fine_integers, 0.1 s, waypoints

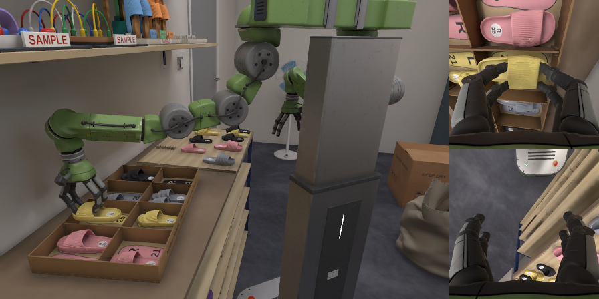R 355 -155 163, 0 0 -100, 0 100 0, 126, tips 18 -74 147, 18 74 147, -18 74 147, -18 -74 147. L 120 738 96, -5 -9 -99, 49 87 -11, 48, tips 19 32 146, 18 -32 146, -18 -31 146, -18 32 146. Base. Camera -746 665 575, 86 -37 -36, -40 -92 1
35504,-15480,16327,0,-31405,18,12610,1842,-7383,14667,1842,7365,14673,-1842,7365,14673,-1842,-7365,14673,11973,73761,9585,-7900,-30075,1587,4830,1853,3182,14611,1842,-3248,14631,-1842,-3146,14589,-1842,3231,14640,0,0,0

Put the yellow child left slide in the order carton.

35522,-15579,16301,0,-31407,-1,12610,1842,-7381,14668,1842,7362,14674,-1842,7362,14675,-1842,-7362,14674,11840,73712,6606,-7984,-30034,1557,3356,1853,2981,14636,1842,-2971,14653,-1842,-2945,14597,-1842,2945,14650,-33,19,2
